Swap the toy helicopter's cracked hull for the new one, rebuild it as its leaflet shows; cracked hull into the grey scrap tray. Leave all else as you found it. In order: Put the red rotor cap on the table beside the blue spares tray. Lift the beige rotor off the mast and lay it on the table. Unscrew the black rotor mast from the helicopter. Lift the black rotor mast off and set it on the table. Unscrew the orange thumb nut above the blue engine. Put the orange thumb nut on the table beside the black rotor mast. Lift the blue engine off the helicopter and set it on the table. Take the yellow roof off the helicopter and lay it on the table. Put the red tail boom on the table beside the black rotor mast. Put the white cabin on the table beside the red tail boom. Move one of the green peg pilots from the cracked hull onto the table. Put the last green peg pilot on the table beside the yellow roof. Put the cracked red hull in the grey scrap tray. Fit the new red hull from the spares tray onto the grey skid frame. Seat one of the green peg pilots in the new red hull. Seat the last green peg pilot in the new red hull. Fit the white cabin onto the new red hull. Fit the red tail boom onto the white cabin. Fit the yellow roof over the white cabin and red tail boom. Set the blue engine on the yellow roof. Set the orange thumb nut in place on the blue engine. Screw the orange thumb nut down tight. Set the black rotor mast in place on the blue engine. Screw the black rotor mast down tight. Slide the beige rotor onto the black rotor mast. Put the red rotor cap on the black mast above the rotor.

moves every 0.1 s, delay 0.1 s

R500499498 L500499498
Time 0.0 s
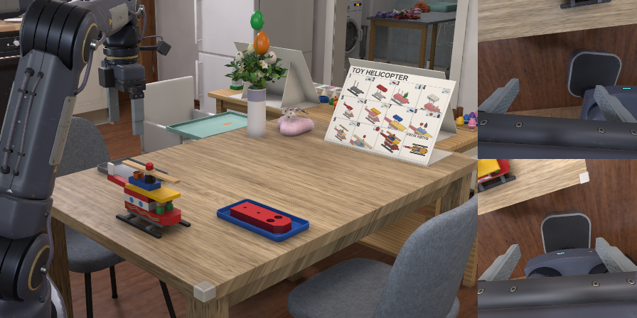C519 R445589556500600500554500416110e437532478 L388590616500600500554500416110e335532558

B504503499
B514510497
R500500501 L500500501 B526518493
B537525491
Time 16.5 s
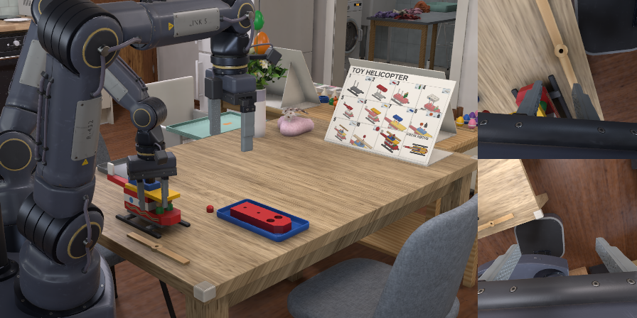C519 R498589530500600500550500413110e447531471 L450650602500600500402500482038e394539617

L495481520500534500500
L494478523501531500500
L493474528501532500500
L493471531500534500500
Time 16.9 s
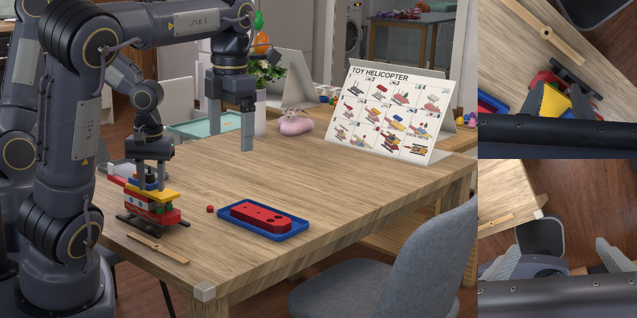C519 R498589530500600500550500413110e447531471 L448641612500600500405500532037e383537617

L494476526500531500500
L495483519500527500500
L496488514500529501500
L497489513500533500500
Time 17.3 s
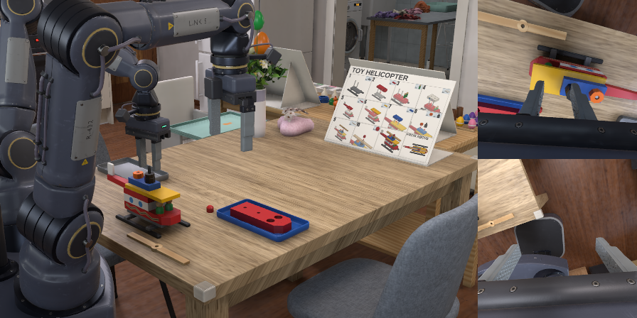C519 R498589530500600500550500413110e447531471 L446633621500600500424501565037e378537616

L496489515500527500500
L495490517501518500500
L496498516501515500500
L497507512500514500500
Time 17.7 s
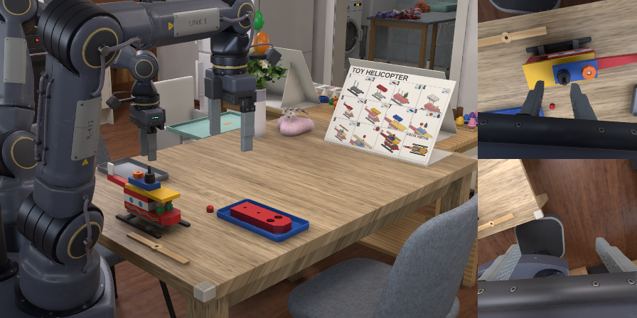C519 R498589530500600500550500413110e447531471 L445629629500600500455500589037e375537616

L498507507500509500500
hold
hold
hold
L499507499
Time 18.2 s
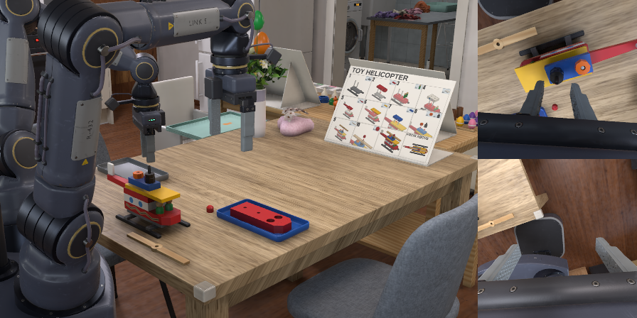C519 R498589530500600500550500413110e447531471 L444631631500600500462500592037e375537618

L500516499
L500524499500501500500
L500527499
L499523499
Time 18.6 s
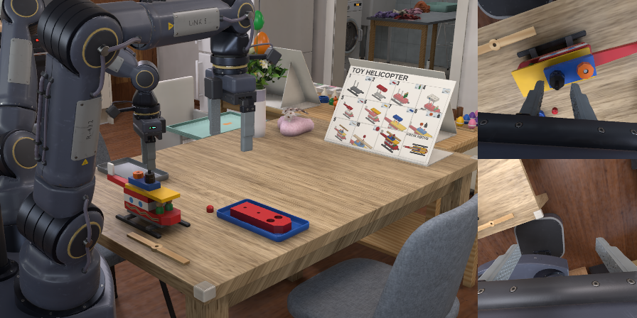C519 R498589530500600500550500413110e447531471 L444639630500600500463500593037e379540622

L499516499500501500477
L500508500
L500503500
hold
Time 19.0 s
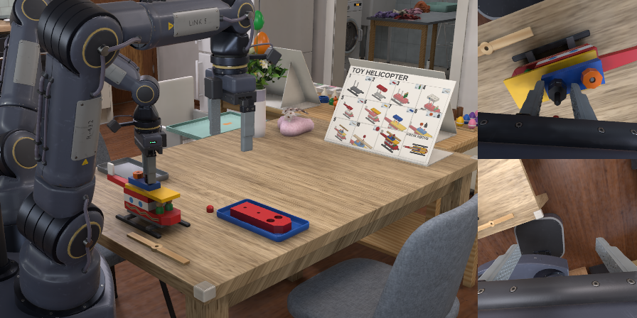C519 R498589530500600500550500413110e447531471 L444646630500600500464500593037e381541624

L499500499
hold
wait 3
L499501499500498500500
L499502499500494500500
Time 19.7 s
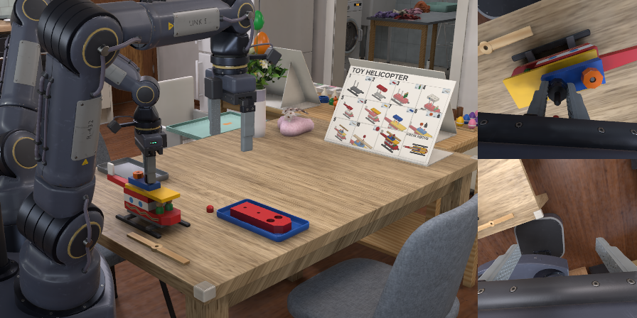C519 R498589530500600500550500413110e447531471 L445646630500600500463500593025e381541624

L499502499500483500500
L499502499500471500500
L499502499500457500500
L499502499500446500500
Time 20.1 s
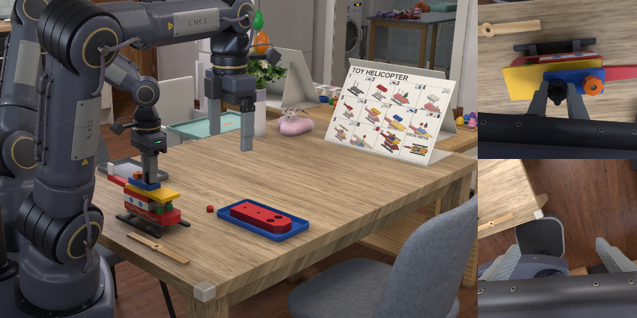C519 R498589530500600500550500413110e447531471 L445646630500600500437500577025e382541623

L499501499500441500500
L499500499500441500500
L499500499500442500500
L499500499500443500500
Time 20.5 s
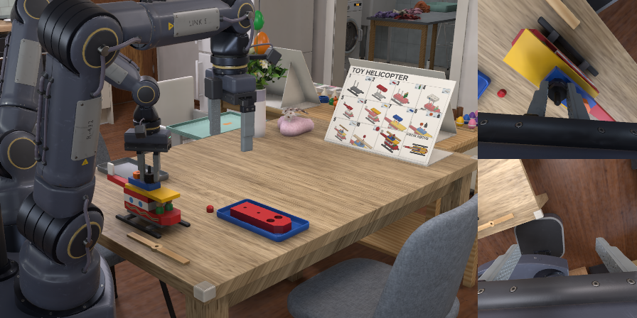C519 R498589530500600500550500413110e447531471 L444646631500600500400500491025e384539620

L499500499500443500500
L500500499500444500500
L500500499500443500500
L500500499500443500500
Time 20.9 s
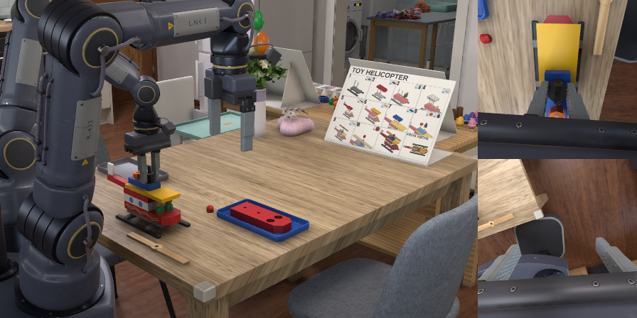C519 R498589530500600500550500413110e447531471 L444646631500600500440500420025e385537617

L500500499500443500500
L500500499500443500500
L500500499500442500500
L500500499500443500500
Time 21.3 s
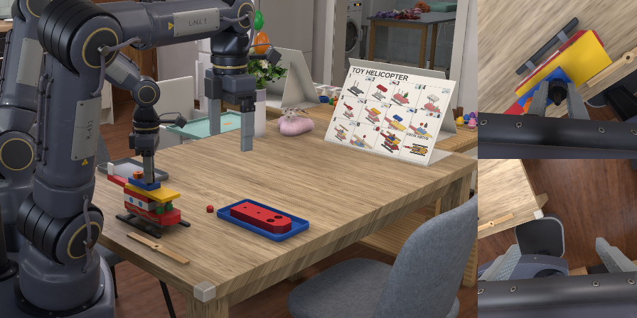C519 R498589530500600500550500413110e447531471 L444646630500600500510500401025e386536615

L500500499500443500500
L500500500500444500500
L500500500500443500500
L500500500500444500500
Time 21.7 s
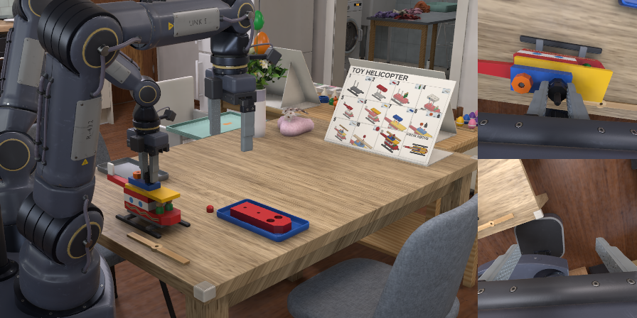C519 R498589530500600500550500413110e447531471 L444646630500600500582500443025e388535612

L500500500500444500500
L500500500500443500500
L499500500500443500500
L499500500500444500500
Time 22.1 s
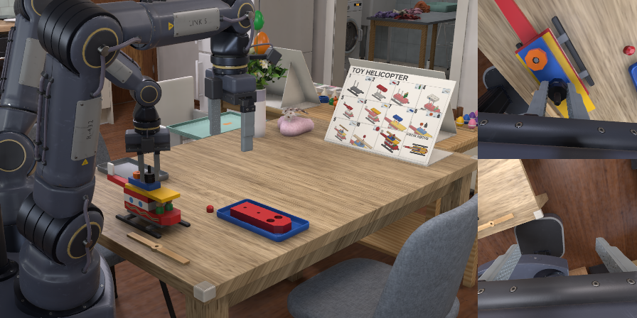C519 R498589530500600500550500413110e447531471 L445646630500600500594500534025e391534608

L499500500500443500500
L499500500500443500500
L499500500500445500500
L499500500500443500500e506499493
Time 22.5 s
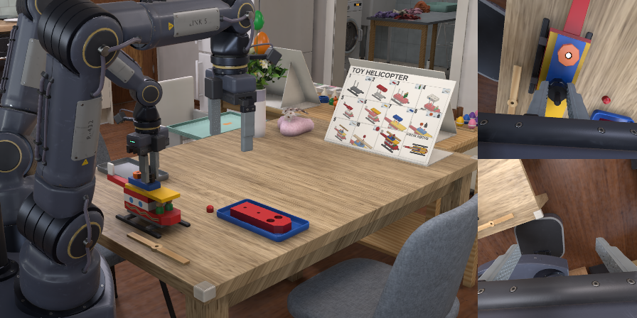C519 R498589530500600500550500413110e447531471 L445645630500600500538500593025e394533604

L499500499500442500500
L499500499500448500511e512498485
L499500499500466500500
L499500499500485500500e508499491
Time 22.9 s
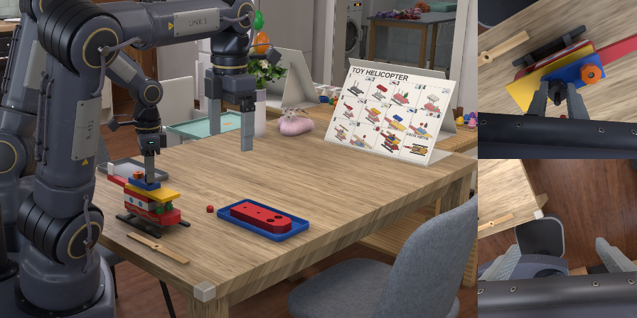C519 R498589530500600500550500413110e447531471 L445645630500600500470500595025e396533600

hold
hold
hold
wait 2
L499500500500525500500
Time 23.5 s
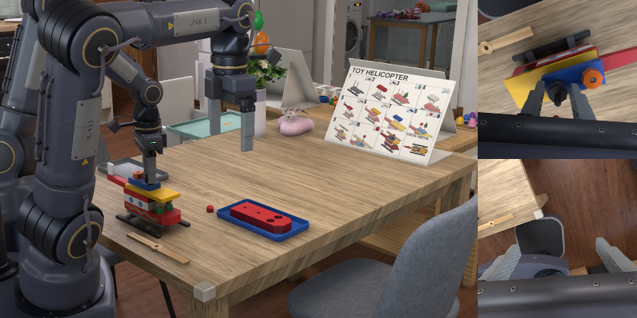C519 R498589530500600500550500413110e447531471 L445646630500600500463500593036e398532598

L499500500500549500500
L499499500500559500500
L499499499500558499500
L499499499500559500500
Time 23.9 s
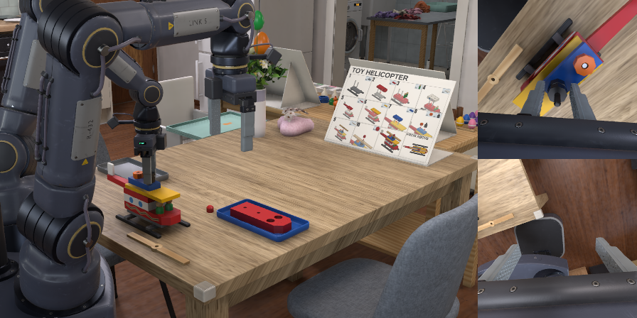C519 R498589530500600500550500413110e447531471 L445646630500600500521500598036e396533602

L499499500500559500500
L500499500500559500500
L499500499500559500500
L499500499500560500500
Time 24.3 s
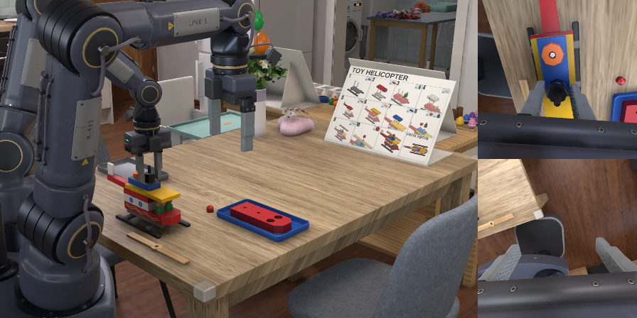C519 R498589530500600500550500413110e447531471 L445646630500600501594500535036e391534607

L499499500500560500500
L499499500500560500500
L500499499500560500500
L499499499500559500500
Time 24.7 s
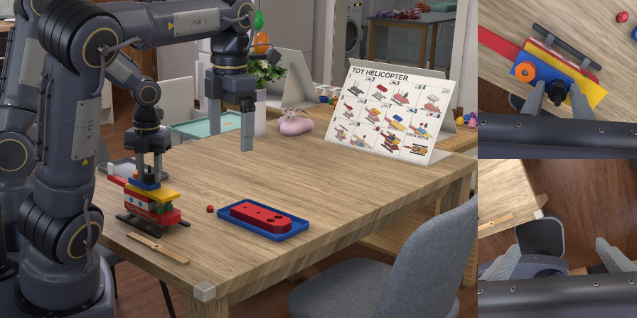C519 R498589530500600500550500413110e447531471 L444646630500600500586500448036e389535611

L499499500500558500500
L499500500500558500500
L500500499500559500500
L499499499500559500500
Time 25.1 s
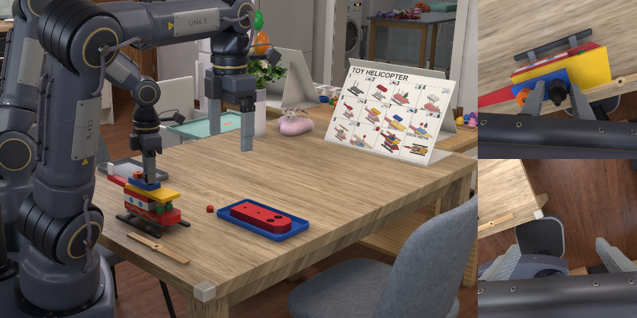C519 R498589530500600500550500413110e447531471 L444646630500600500515500401036e387536614

L499499500500560500500
L499499500501559500500
L499500499501560500500
L499500499500558500500
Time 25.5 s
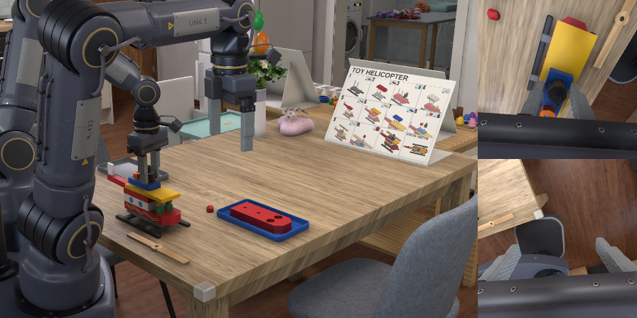C519 R498589530500600500550500413110e447531471 L444645630500600500431500427036e385537617

L499499500500558500500
L500499500500560500500
L500499499500559500500
L499500499500560500500
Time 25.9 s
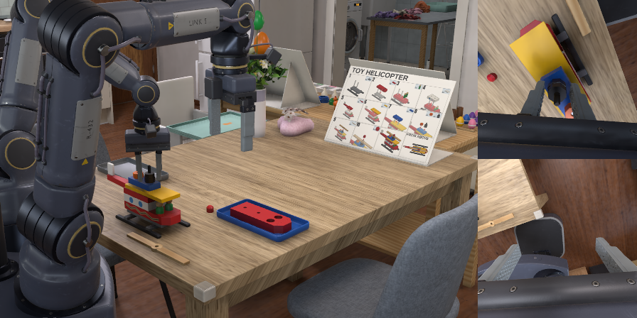C519 R498589530500600500550500413110e447531471 L444645630500600500400500495036e384538619

L499500500500559500500
L499500500500559500500
L499499500500555500479
L499499499500536500500
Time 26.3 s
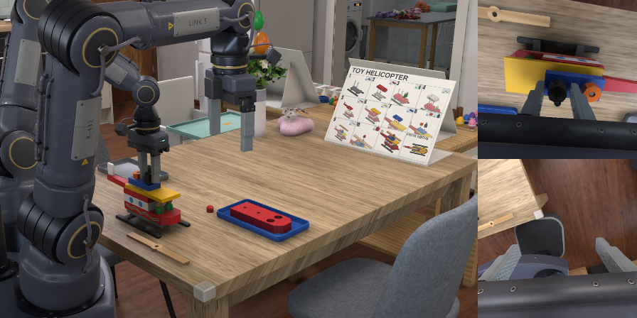C519 R498589530500600500550500413110e447531471 L444646630500600500434500575036e383540622

L500499499500516500500
L500499499500505500500
hold
hold
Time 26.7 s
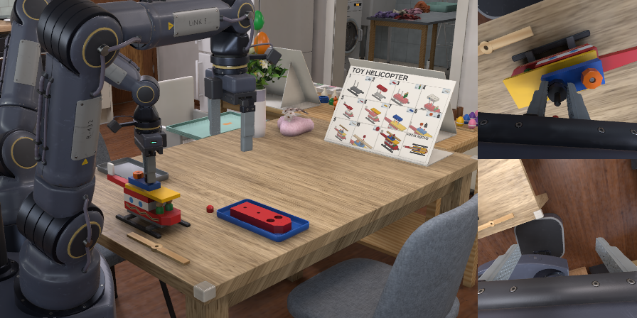C519 R498589530500600500550500413110e447531471 L444646630500600500463500593025e382540623

hold
hold
L499499499500475499500
L499499499500450499500
L499499499500442500500
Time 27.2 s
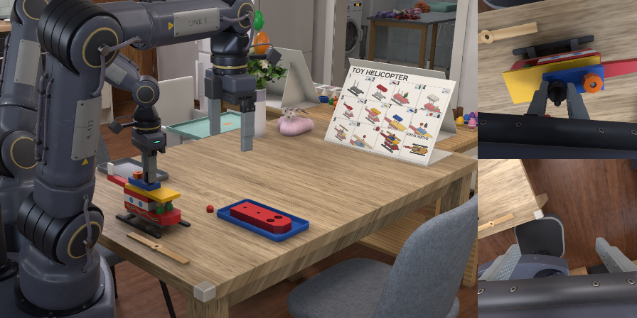C519 R498589530500600500550500413110e447531471 L444645630500600500433500574025e382539621

L499500500500440500500
L499499499500441500500
L499499499501440500500
L499499499501440500500
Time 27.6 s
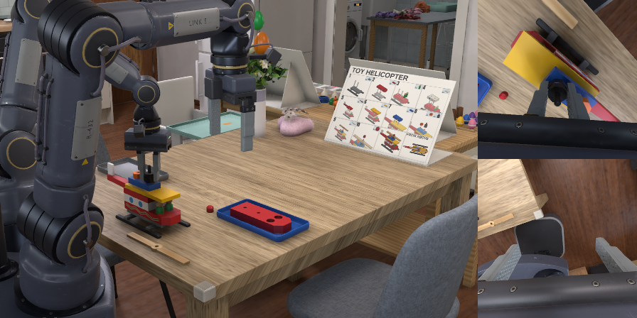C519 R498589530500600500550500413110e447531471 L444645630500600500400500494025e384538619

L499500499500441500500
L499500500500441500500
L499500499500441500500
L499500499500441500500
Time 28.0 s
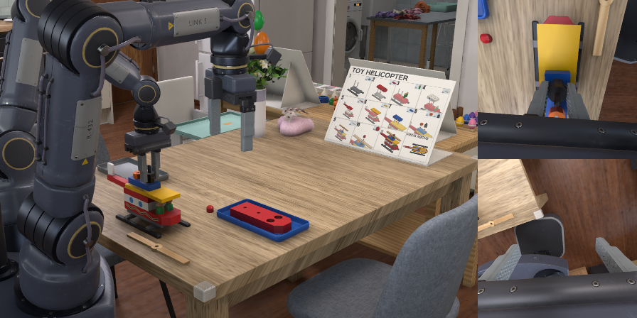C519 R498589530500600500550500413110e447531471 L444645630500600500441500419025e386537616

L499500499500440500500
L499500499500440500500
L499500499500440500500
L499500499500440500500
